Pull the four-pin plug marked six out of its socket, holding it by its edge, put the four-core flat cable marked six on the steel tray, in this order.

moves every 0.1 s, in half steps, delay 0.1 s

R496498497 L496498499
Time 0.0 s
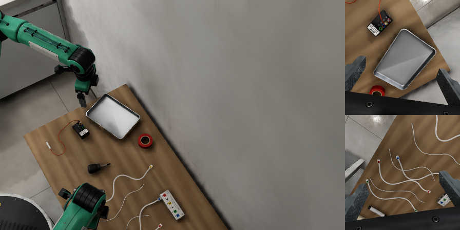C562 R461844333499600500519501598110e411796254 L442855457500600501520500598110e358809497

Le507522505
Le515546508
R498498500 L498498498e521560509
Le519560509
Le517552507
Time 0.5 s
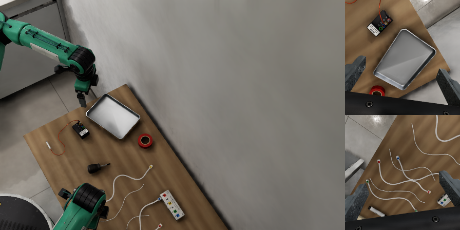C562 R461844333499600499519501598110e411796254 L442855457500600500520500598110e360816499

Le520544503
Le516536502
Le516530500
L498498498
Le512522502
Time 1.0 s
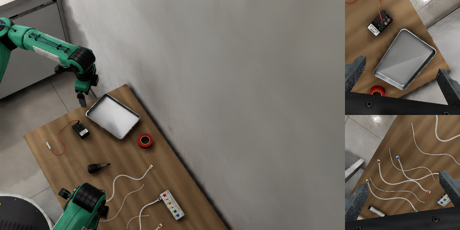C562 R461844333499600499519501598110e411796254 L442855457500600500520500598110e363825500

L496496497
Le512518502
hold
Le510512501
hold
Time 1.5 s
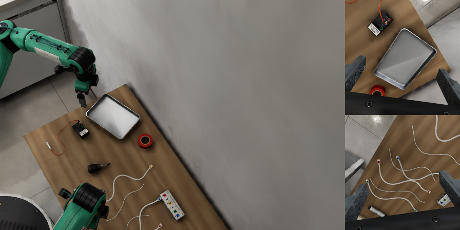C562 R461844333499600499519501598110e411796254 L442855457500600500520500598110e364829500

Le510512501
hold
L498496498
Re503502505 Le508510499
hold
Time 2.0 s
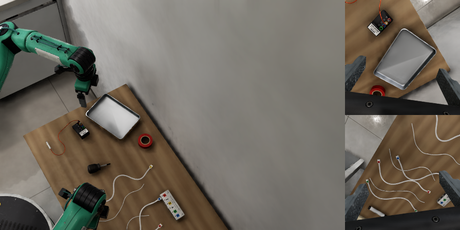C562 R461844333499600499519501598110e411796254 L442855457500600500520500598110e365831499

hold
L496498497502500500500
Le506504501
hold
Re503502505 L498498500e506510499
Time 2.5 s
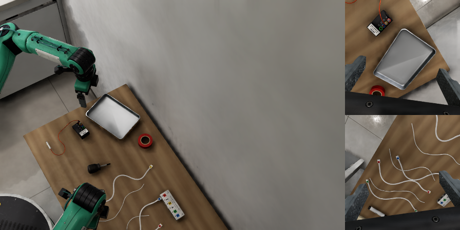C562 R461844333499600499519501598110e411796254 L441855457500600501520499598110e366832499

L503498494500500500460e510506498
L516502476500496498460
L531510454500490500460
Re502502502 L548516432500484500460e569482482
L559518418500480500464
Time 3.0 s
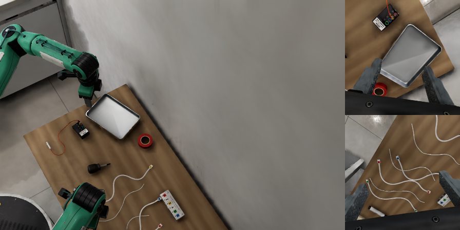C562 R461844333499600499519501598110e411796254 L446857451499600500515500599053e371833498

L566518409500478498500
L564522406500478500500
L564520410500478500500
L562520412498478498500
L562520410498478498500e585482446
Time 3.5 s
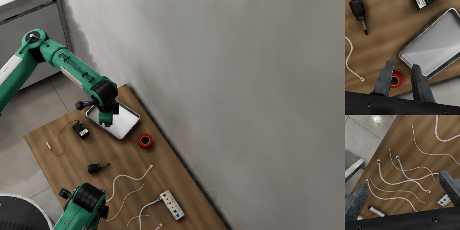C562 R461844333499600499519501598110e412796254 L464862429499600501495499600028e394827489

L564522410498478498500
L564520410500480498500
L564522410500480500500
L564520410498478500500
L564520410498478498500
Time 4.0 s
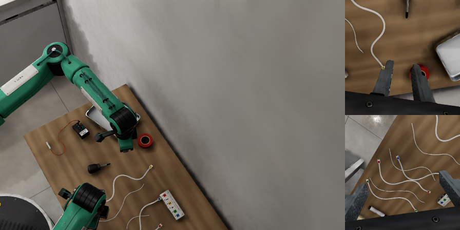C562 R461844333499600499519501598110e411796254 L481868405499600501476499597028e416824473

L564520412500478498500
L564520410500478498500e566500411
L564520410498478498500e560500408
L562520412498480498500e555502405
L562522412498480498500
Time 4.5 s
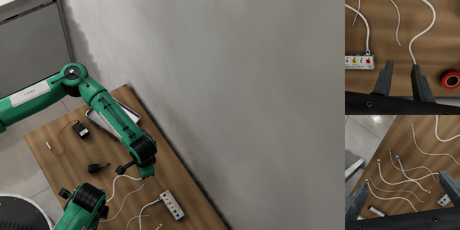C562 R461844333499600499519501598110e412796254 L499874382499600500457499590028e433824451

L559520418500480498500
L546514436500484498500
L529508456498490498500
R496498499 L513502480
hold
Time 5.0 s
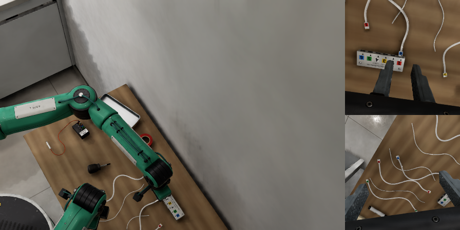C562 R461844333499600499519501598110e411796254 L511878366500600500445500584028e442825430

L498498500500500500500
hold
hold
hold
hold
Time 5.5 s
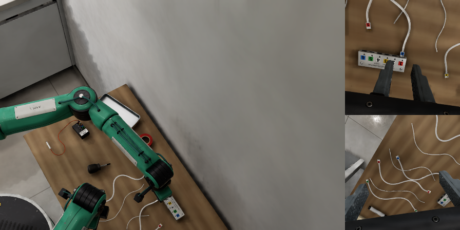C562 R461844333499600499519501598110e411796254 L511879366500600500445500584028e443826429

L494496499
hold
hold
L498496500
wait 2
L498512500
L502534502
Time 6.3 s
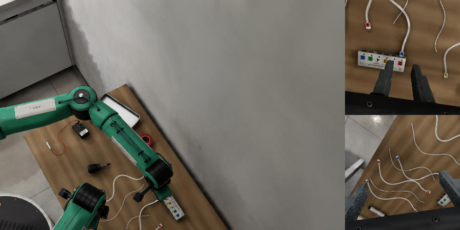C562 R461844333499600499519501598110e411796254 L511878366500600500445500584028e443826429

L505558507
L507572509e503536494
L507576509e506534489
L505568505
L502554502
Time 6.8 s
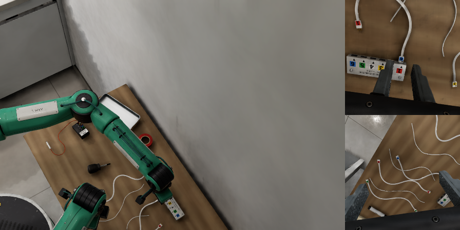C562 R461844333499600499519501598110e412796254 L513893368499600500445500583028e443833429

L498546500
L498536500
L496526499
L498514500
hold
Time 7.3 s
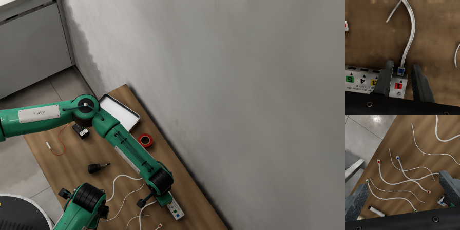C562 R461844333499600499519501598110e412796254 L513905368500600500445500583028e443839428

hold
hold
L496498499500500500472
hold
hold
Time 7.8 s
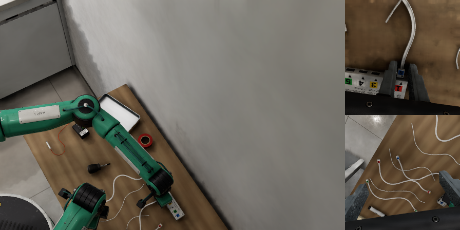C562 R461844333499600499519501598110e412796254 L514906368500600500445500584010e443839428

hold
L496498499
L494498497
L492498497
L489496494
L485496492
L479496489
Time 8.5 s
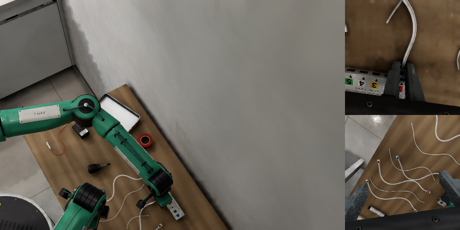C562 R461845333499600499519501598110e412796254 L513906368501600500445500583009e443839429

L477496489
L483496491
L489500492
hold
hold
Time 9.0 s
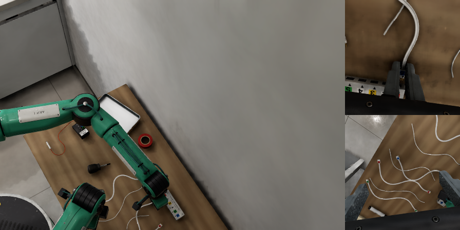C562 R461844333499600499519501598110e411796254 L510906366500600500445500583009e443839429

hold
L496484497
L498470498
L498446498e503470494
L498424500
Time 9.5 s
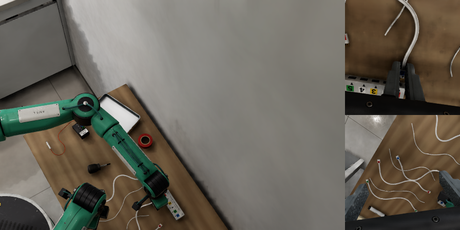C562 R461844333499600499519501598110e412796254 L510904366500600500445500583009e443838430

L498402500
L496394499
L498388498
L498388498e498448488
L498386498e499444482
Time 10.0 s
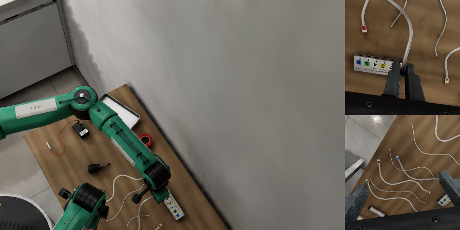C562 R461844333499600499519501598110e412796254 L510880366500600500445500584009e442827430

L498386500
L497388506502500498500
L496388514
L496388524503502496500e491448491
L499390534505508495500e489446492
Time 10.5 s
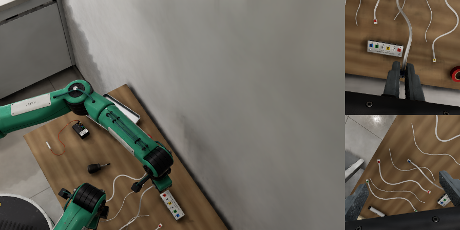C562 R461844333499600499519501598110e411796254 L510851367501600500445500584009e441813428

L502396553505516493500e485452504
L504410567505524493500e484464516
L502432581505530491500e481476536
L495456588503534490500e476490555
L484478593503536490500e469504574
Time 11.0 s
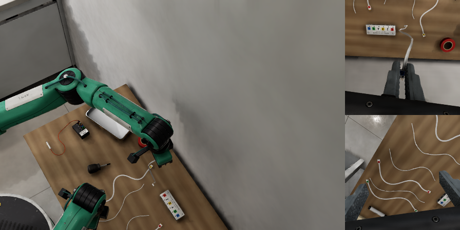C562 R461844333499600500519501598110e412796254 L511827382507600503460500592009e436802433

L470492591503536492500e463514584
L455496584503538490500e459518589
L444496577501538490500e450524592
L432496565501536492500e445524587
L423496557501536492500e439526584
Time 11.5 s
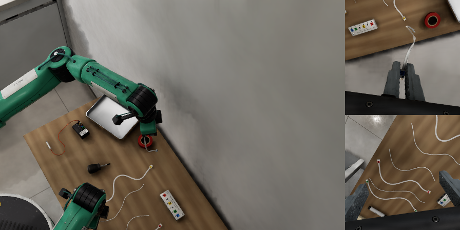C562 R461844333499600499519501598110e411796254 L503824405517598501492500600009e425805457

L419496553499536492500e438528578
L420496551499536492500e437532572
L426498550497536492500e436532565
L436498549497536493500e439530556
L450496551497536493500
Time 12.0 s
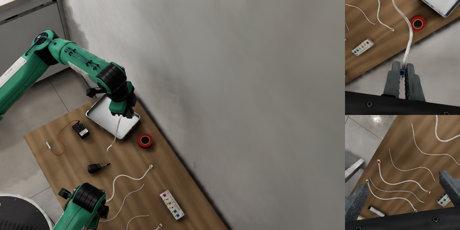C562 R461844333499600499519501598110e412796254 L483824420525597494525500597009e407812478

L464496553497536493500
L478496555497534493500
L488496555497528493500
L495498548497520495500
L498498538498512498500
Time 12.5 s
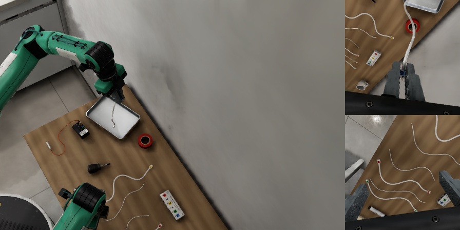C562 R461844333499600499519501598110e412796254 L475824435528594482554500584009e394820488

L499498522
hold
hold
hold
hold
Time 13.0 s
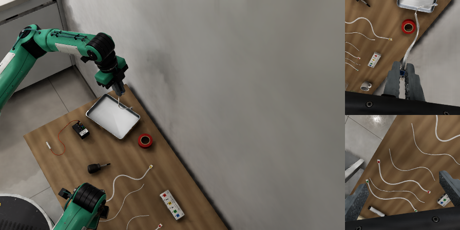C562 R461844333499600499519501598110e412796254 L475824440527594480558500581009e392821490

hold
hold
hold
hold
hold
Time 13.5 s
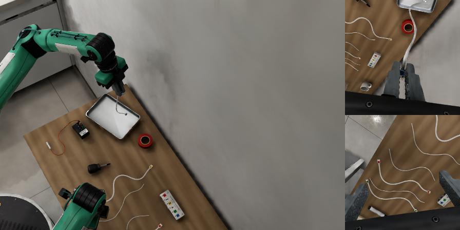C562 R461844333499600499519501598110e412796254 L475824440527594480558500582009e392821490

hold
hold
hold
hold
hold
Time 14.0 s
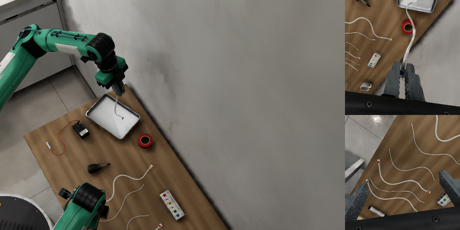C562 R461844333499600499519501598110e412796254 L475824440527594480558500582009e392821490

hold
hold
L496518499
L496542501
L495560509
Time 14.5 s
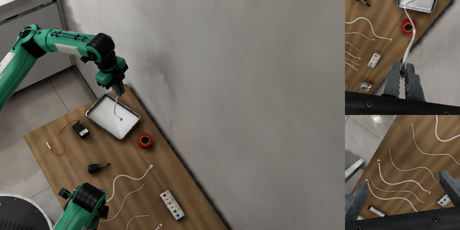C562 R461844333499600499519501598110e412796254 L475825440527594480558500582009e391822490

L493566519
L489568533504500503500
L485568546505500507500
L484566552507500509500
L484566554507500509500
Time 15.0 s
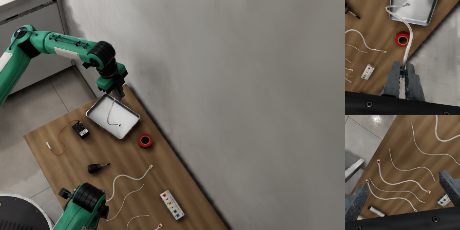C562 R461844333499600499519501598110e412796254 L473843447525595482558500582009e383828494

L485570548507500509500
L486574540507500509500
L490580525509500509500
L494584513508500511500
L497584504508500511500
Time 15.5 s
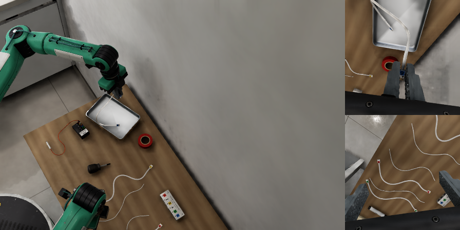C562 R461844333499600499519501598110e412796254 L471863459517598488558500581009e377832496

L500584500508500511500
Re501502504 L505580495509500509500e525498492
L507578491507500509500
L513570484507500507500
L515570480507500509500
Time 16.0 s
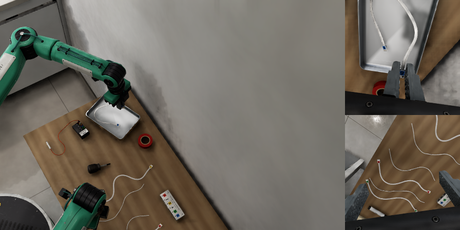C562 R461844333499600499519501598110e411796254 L472885459507600495558500581009e381832495

L515562482507500507500
L512556486505500507500
L508542489503500505500
L505528491
L503522494
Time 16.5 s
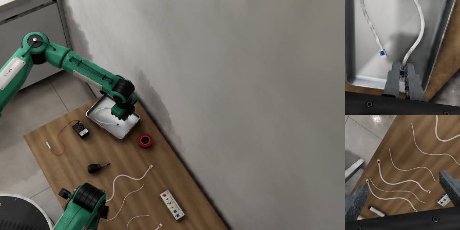C562 R461845333499600499519501598110e411796254 L476901455500600500558500581009e391834491

L501520494
L499512496
L498502498
hold
hold
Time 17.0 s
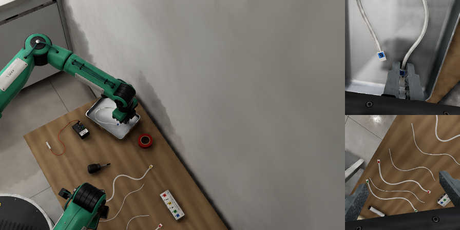C562 R461844333499600499519501598110e411796254 L477906454500600500558500581009e392835490

L498496500500500500513
hold
hold
L496498497
L496486497
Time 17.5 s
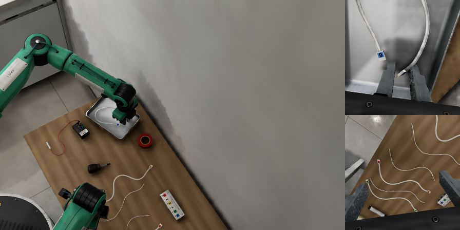C562 R461844333499600499519501598110e411796254 L477905454500600500558500581022e392835490

L498468498
L496448499
L492436503
L478432513
L460430526
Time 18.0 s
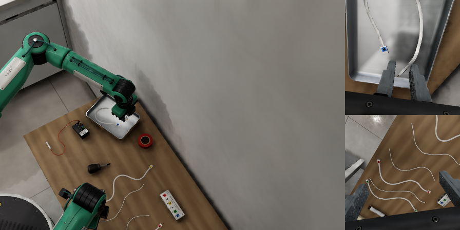C562 R461844333499600499519501598110e411796254 L476897455500600500558500581022e391833491

L444432538
L437432543
L435434545
L435436543
L444446538
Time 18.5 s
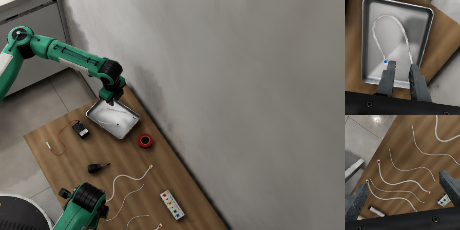C562 R461844333499600499519501598110e411796254 L463879464500600500558500581022e376833497

L457458528
L473474516
L487488504
L496496499
hold
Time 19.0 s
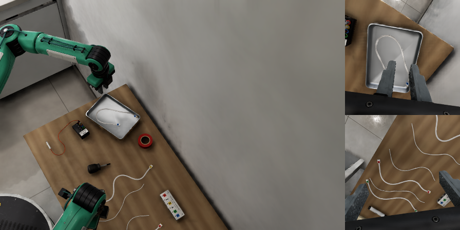C562 R461844333499600499519501598110e411796254 L453870471500600500558500581022e367834499

hold
hold
hold
hold
hold
